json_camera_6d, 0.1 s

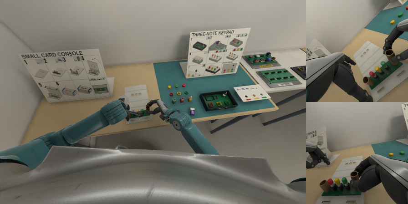R -29 41 613, -82 24 52, 7 -86 51, 18, tips 16 32 124, 21 64 125, 4 64 124. L -145 41 570, -4 51 86, 19 85 -49, 72, tips 15 12 123, 15 -106 124, 6 -44 74. Base. Camera 601, 0 -51 -86
{"right": {"position": [-0.029, 0.041, 0.613], "rotation": [-0.573, -0.452, -0.684, 0.071, -0.858, 0.508], "gripper": 0.018, "thumb": [0.016, 0.032, 0.124], "index": [0.021, 0.064, 0.125], "middle": [0.004, 0.064, 0.124]}, "left": {"position": [-0.145, 0.041, 0.570], "rotation": [0.981, -0.143, 0.130, 0.189, 0.851, -0.491], "gripper": 0.072, "thumb": [0.015, 0.012, 0.123], "index": [0.015, -0.106, 0.124], "middle": [0.006, -0.044, 0.074]}, "base": [0.000, 0.000, 0.000]}

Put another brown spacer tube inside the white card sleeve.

{"right": {"position": [-0.032, 0.046, 0.613], "rotation": [-0.608, -0.380, -0.697, 0.061, -0.898, 0.437], "gripper": 0.003, "thumb": [0.016, 0.041, 0.121], "index": [0.021, 0.059, 0.124], "middle": [0.005, 0.058, 0.122]}, "left": {"position": [-0.142, 0.026, 0.578], "rotation": [0.993, -0.081, 0.083, 0.112, 0.860, -0.498], "gripper": 0.051, "thumb": [0.016, -0.004, 0.125], "index": [0.015, -0.090, 0.125], "middle": [0.006, -0.044, 0.074]}, "base": [0.000, 0.000, 0.000]}
